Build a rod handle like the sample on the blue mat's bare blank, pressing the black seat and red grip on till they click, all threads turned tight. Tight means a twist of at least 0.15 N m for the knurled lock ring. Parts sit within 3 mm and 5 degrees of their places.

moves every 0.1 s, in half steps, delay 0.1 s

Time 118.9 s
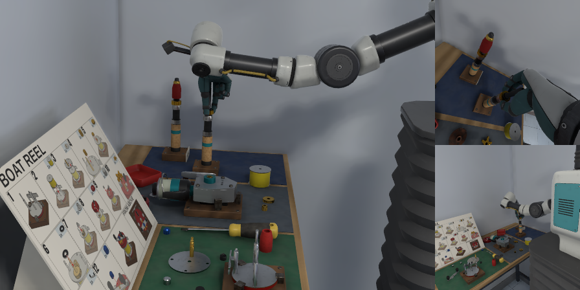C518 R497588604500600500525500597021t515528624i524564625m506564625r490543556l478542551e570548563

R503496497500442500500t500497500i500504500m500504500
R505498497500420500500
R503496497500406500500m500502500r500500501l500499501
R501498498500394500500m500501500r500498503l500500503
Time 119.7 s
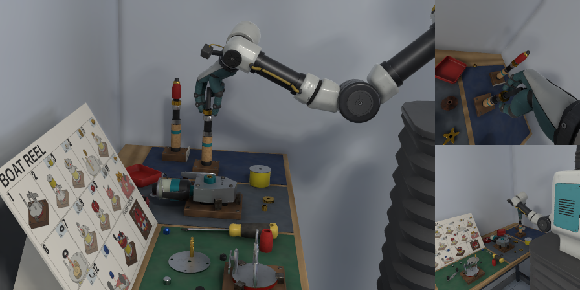C518 R497588604501600499428501569029t515525624i524569625m506569625r490540561l478541555e585570565

R501498498500378500500l501499503
R501496498500378500500r500500502
R501498496500378500500r500500502
R501496498498380500500t500505500i500496500m500495500r500500503l500500501
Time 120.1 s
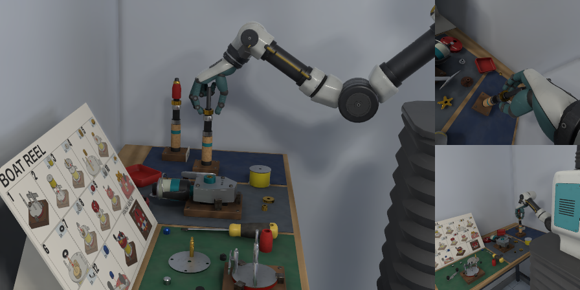C518 R497588604500600501400500494029t515525624i524569625m506569625r490540564l479539559e589571580

R501496498498390499500
R503494497498400499500t500505500i500496500m500495500
R503494497500416498500t500502500i499500500m500499500
R503494497500450500500t500508498i499497499m500497498r500500498l500500499
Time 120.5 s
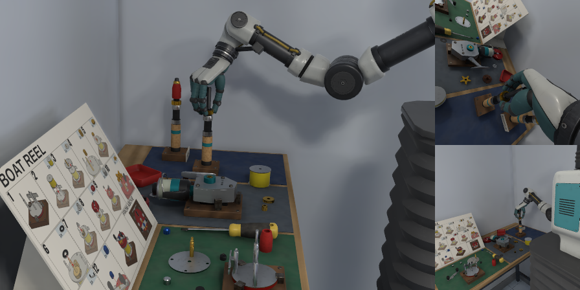C518 R497588604500600500432500427023t515528625i524565625m506565626r491540566l479539560e581558592

R503496497500494500500t501514496i499494499m500494497r500500497l501500497
R503496497500540500500t501515495i499494498m500493497
R503496497500572500500t501515495i499493498m500492497r500500497l501500497
R503496497500592502500r499500497
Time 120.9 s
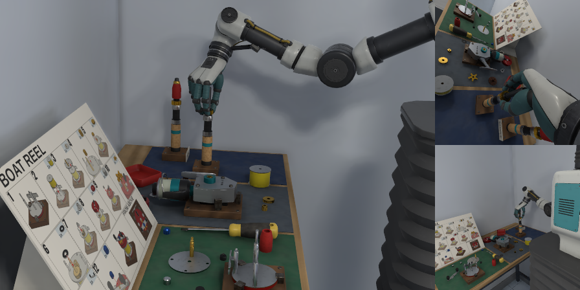C518 R497588604501600500441500419020t515529624i524564625m506565625r491540564l479539557e579555593

R503494497500606502500t501515496m500491497l500500498
R501494498500616500500t501516495i499492498r500500497l500500498
R501494498500620500500l500501498
R501494498500622500500t502516495m500490496r500501497l500501498
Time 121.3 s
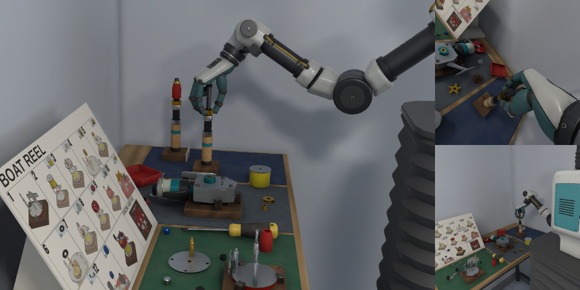C518 R497588604500600500403500476020t514530624i524565625m506565625r490540560l479539555e588569584

R501494498502622500500
R501494498502620500500r500501498l500501498
R502494500502622500500
R502494500502620500500
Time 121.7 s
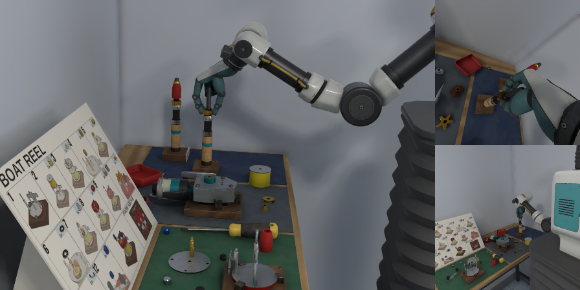C518 R497589603500600499416501555020t515530624i524565625m506565625r490541558l479540552e587572568

R502494500501618498500r499501499l500501499
R504494499501612498500
R504494499502598500500
R504494499502586500500
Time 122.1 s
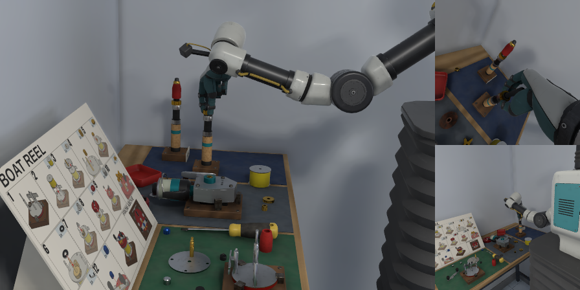C518 R497589603500600499481501598020t516530624i524564625m506565625r490542556l478542551e578561562

R504494499500568500500t500509498i499496499m500495499r500501500
R504494499500538500500t500501500i500499500m500499500r501500500
R504494499500514500500t500498500i500502500m500502500r500499500
Rt500497500i500504500m500504500
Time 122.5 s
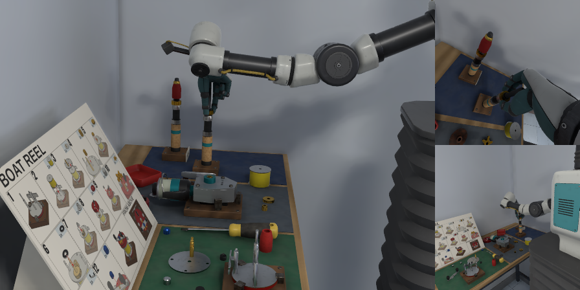C518 R497588603500600500526500596021t515528624i524564625m506565626r490542556l478542551e569547563

Ri500504500r499500500
hold
hold
hold
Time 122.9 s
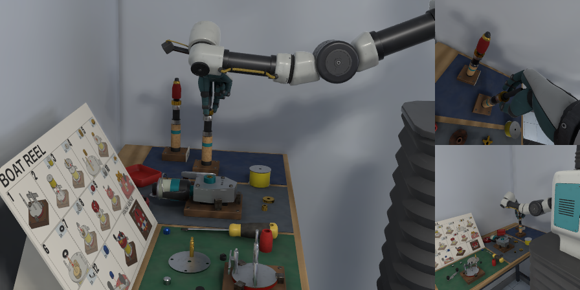C518 R497588604501600500528500596028t515525625i524569625m506569626r490542556l478542551e569546563

hold
R503496497500470500500r500500503l500499503
R503496497500440500500t500499500r500499503
R505498497500418500500i499500500r501499507l501498506
R503496497500406502500m500501500l501500503
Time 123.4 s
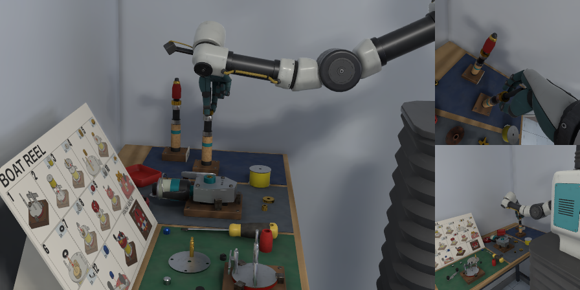C518 R497588604501600500509500600029t515525624i524569625m506569626r490541559l478541553e573553562

R501496498500394500500r500500504l500500503
R502496500500388500500r500500502l500500502
R502496500500384500500r500500502
R504498499500386502500
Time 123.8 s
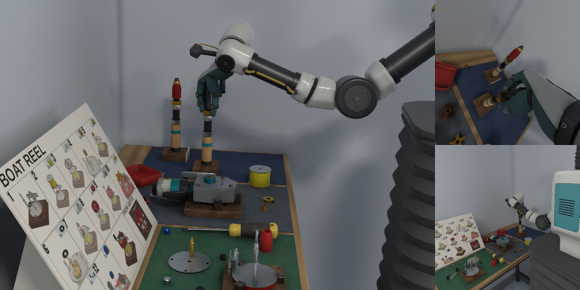C518 R497588603501600499444501583030t515525624i524569625m506570626r490540564l478540557e583568563

R501496498500384502500l501500501
R501496498500384500500
R501496498500384500500
R501496498500386500500l500499501
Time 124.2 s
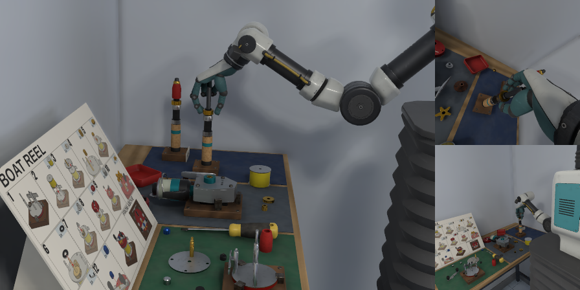C518 R497588604500600500402500518030t515525624i524569625m506570626r490540566l479540559e589572575

R501496498500384500500t500505500i500495500m500494500
R501496498498384499500
R501496498498394499500t500505500i500495500m500494500
R503496497498432500500t500501500i500499500m500498499
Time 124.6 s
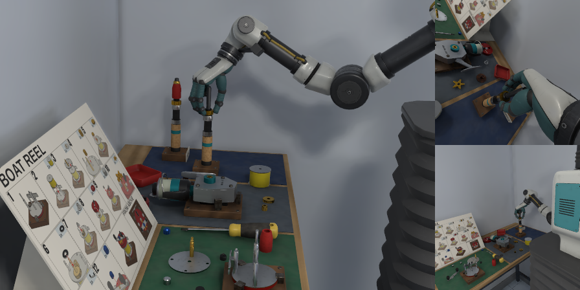C518 R497588604500600501418501443024t516527625i524566626m506566626r490540566l479539560e585564590

R503498497498480500500t500508498i499496499m500496498r500500499l500500499
R505498497500540500500t500515496i499494498m500494497r500500497l501500497
R503498497500584498500t500513496m500495498
R503498497500608500500m500494498r500500497l501501497
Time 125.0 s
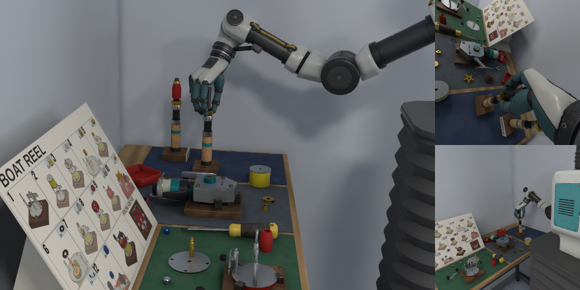C518 R497588604500600500430500428021t515529624i523565625m506565626r490540565l479539558e582559592

R501496498500614500500t502513496i499494498m500493497r500500497l501500497
R501496498500616500500t503514496i499493498m499491497l500500498
R501496498500616500500t503515495i499492497m499491496r500500497l500500498
R501496498502616500500l500500498
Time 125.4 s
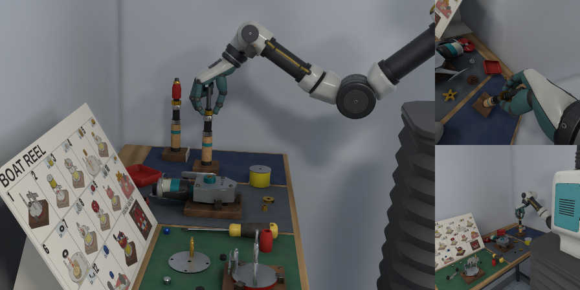C518 R497589604500600499400500495020t515530624i524565625m506565626r491540561l479539555e589571581

R501496498502618500500r499501497l500501498
R501494498502616500500m500492497
R501494498502616500500
R501494498501616498500r500501499l500501499
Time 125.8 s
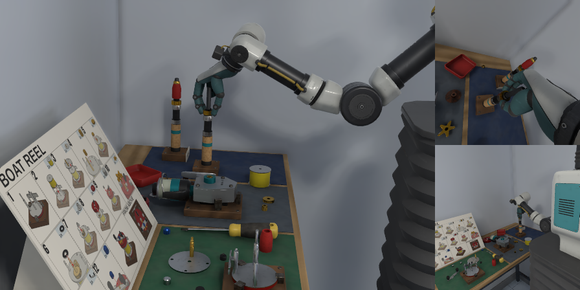C518 R497589603500600499426501568020t516530624i524565625m506564625r490541558l479540552e586571565

R501494498502614500500
R502494500502602500500
R502494500500588500500t500515495i498492498r500501499l500501499
R504494499500574500500t500511497i499494499m500495498
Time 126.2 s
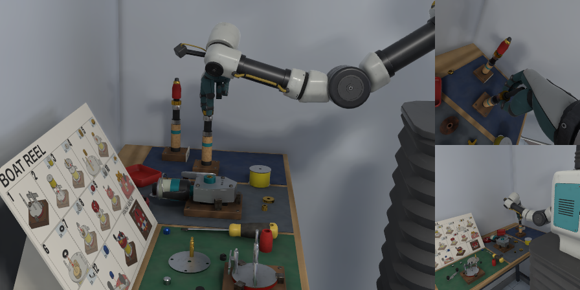C518 R497589603500600500492500600020t516530624i524565625m506564625r490542557l478541551e576558562

R504494499500548500500t500503500i500499500m500499500l500500501
R504494499500514500500t500499500i500502500m500501500r500499501l500499501
R504496499500470500500t501498500i500504500m500503500
R503496497500440500500m500503500
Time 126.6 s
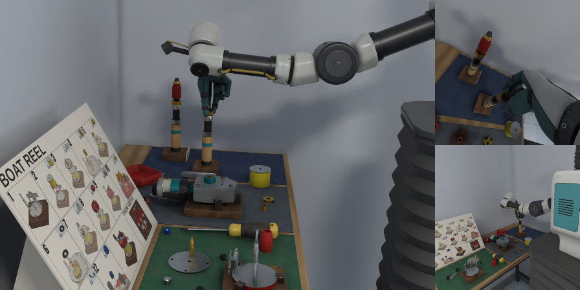C518 R497589604500600500526500596023t516527624i524565625m506565625r490542556l478541552e569547563

R503496497500420502500i500501500
R501496498500406502500i500499500
R503498497500392500500
R501498498502384500500t499499500m500501500r500500502l501500501
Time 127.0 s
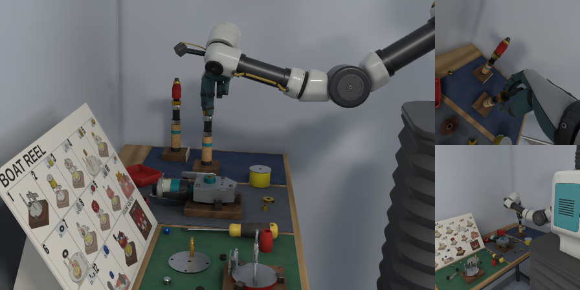C518 R497588604500600499477501597027t517526624i524568625m506568625r490541557l478541552e578562562

R501496498502384500500i500501500l501498503
R502496500500386502500m500501500
R501496498500384500500r500500502l500500502
R501498498500384500500l500500502
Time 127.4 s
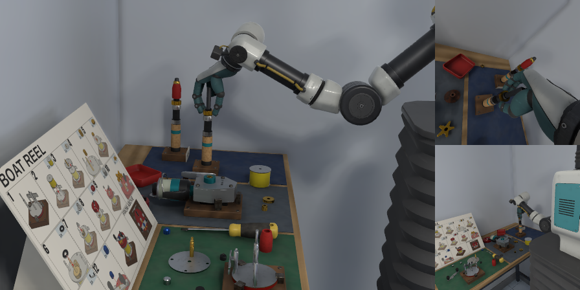C518 R497589604500600500415500553028t516525624i524568625m506569625r490541559l478539554e587572568

R501496498500386500500t499499500i500501500r500500502
R501496498500384500500r500500502l500500502
R501496498498384500500t499504500i500496500m500495500r500499505l501500504
R501496498498384499500i500496500
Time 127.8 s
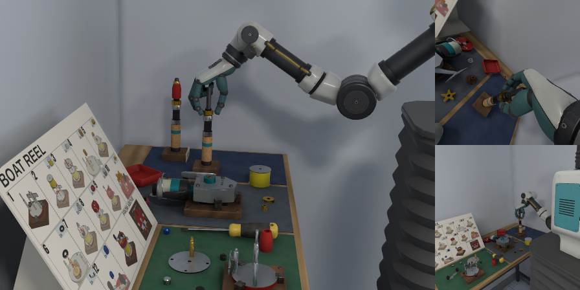C518 R497589604500600501403500478029t515525624i524569625m506569625r490541562l478539556e588570583

R503494497498400499500t500504500i500496500m500495500
R503494497498436500500t500501500i499500500m500499500
Rt501507498i499497499m500497498r500500499l500500499
R503496497500496500500t501512497i499495499m500495498r500500497l500500497
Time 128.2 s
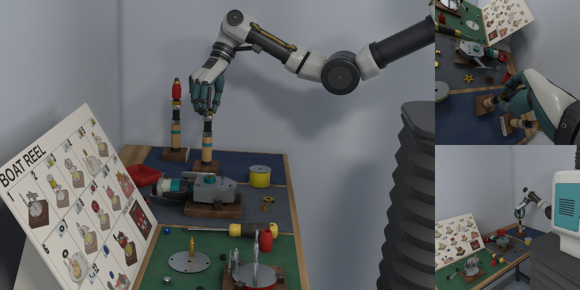C518 R497589604500600500437500423023t515527625i524565625m506565626r490540566l479539560e580557592

Rt500509497i500497499m500496498
Rt500510497i500496499m500495498r500500497l501500497
R503496497r500500497
Rt500511498i499495499m500494498r500500497l501501498
R503496497500530500500r500500497l500500498
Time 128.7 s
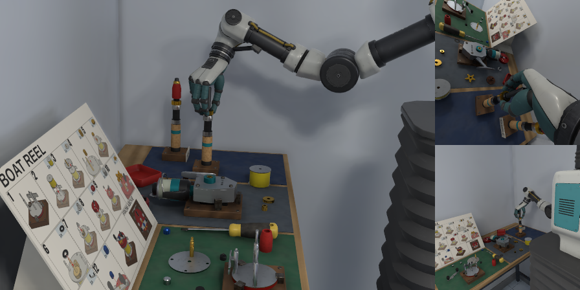C518 R497589604500600500438500422021t515529624i524565625m506565625r490540562l479539556e580556592

R503496497500570500500t500511497l500500498
R503496497500600500500t501512497m500493498r500501497l500500498
R501496498500612500500t502513496m500493497l500501498
R501496498500614500500t502514496i499493498m500491497
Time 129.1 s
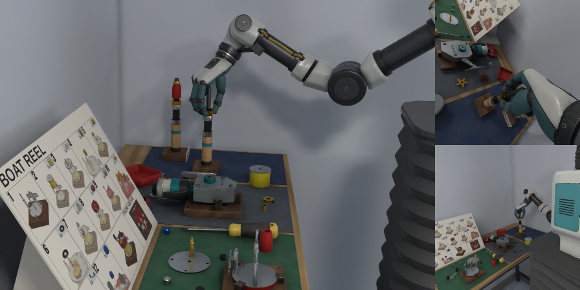C518 R497589604500600500413500451020t514530624i524565625m506565626r491540558l479540553e586566589

R501496498502616500500t502515495m500490496r499501499l500501499
R501496498502616500500l500501499
R501496498502616500500r499501499
R502494500502616500500r500502499l500501499
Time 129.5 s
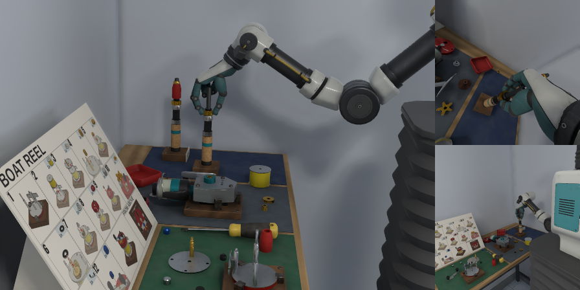C518 R497589603500600499404500527020t515530624i524565625m506565625r490541557l478541552e589573574

R502494500501614498500
R502494500501614498500
R501494498502616500500
R504494499502608500500
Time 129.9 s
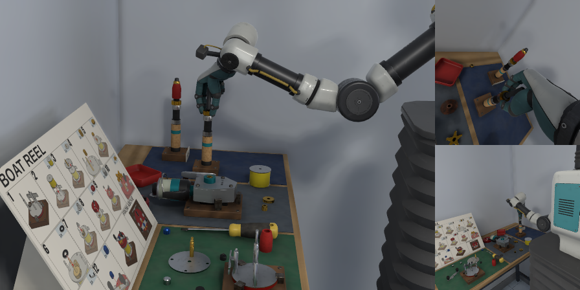C518 R497589603500600499450501587020t515530624i524565625m506565625r490543556l478542551e582567563

R504494499502594500500
R504494499500584500500t501514496m499493497
R504494499500558500500t500506498i499497499m500497499
R504496499500528500500t500499500i500501500m500501500
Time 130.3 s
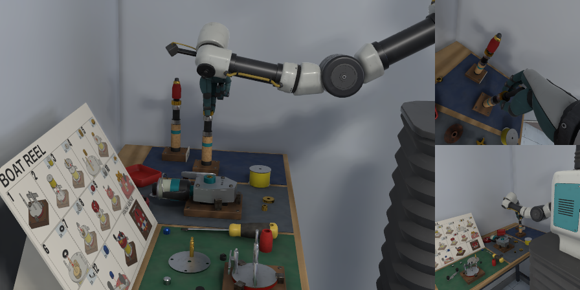C518 R497589603500600500515500599020t516529624i524564625m506564625r490543556l478542551e572552562

R504498499500486500500t500498500i500503500m500503500
R505496497500452500500t500498500i500504500m500504500
R503498497500428500500
R503498497500412500500
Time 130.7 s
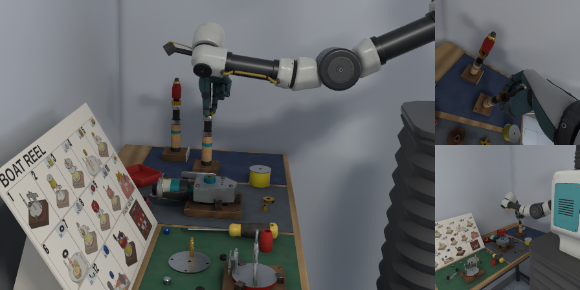C518 R497589604500600500513500599026t516526624i524567625m506567625r490543556l478542551e572552562

R502498500500400500500m500501500r500499502l500499501
R502498500500394500500t499499500r500496504l501497503
R501496498500392502500r500499505l500499504
R501496498500390502500i500501500r500499503l500499503
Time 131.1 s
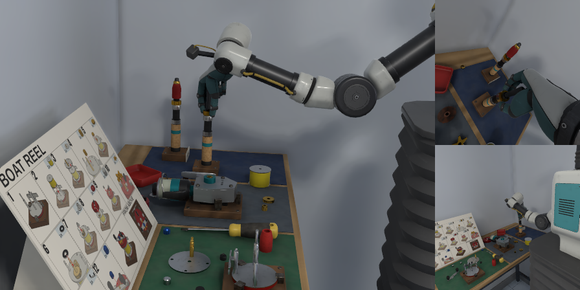C518 R497589604501600499451501587028t516526624i524569625m506569625r490541558l478540552e582567563

R501496498500392500500r500501504l501499505
R501496498500392500500r500501504
R501496498500390500500r500501503l501500504
R501498498500390500500r500500502
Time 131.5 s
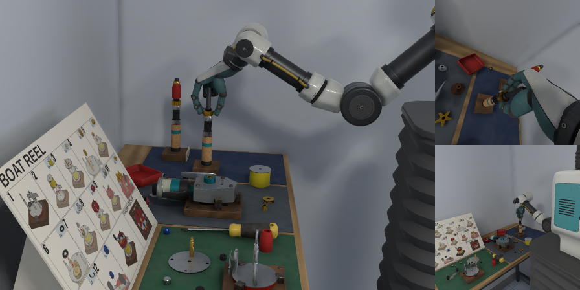C518 R497589604500600500405500531029t515525624i524569625m506569625r490541563l479539558e588572572

R501496498500392500500t500504500i500496500m500495500r500499502l500500501
R501496498500390500500
R503496497498396500500t500504500i500496500m500495500
R503496497498428499500t500499500i500496500m500500499
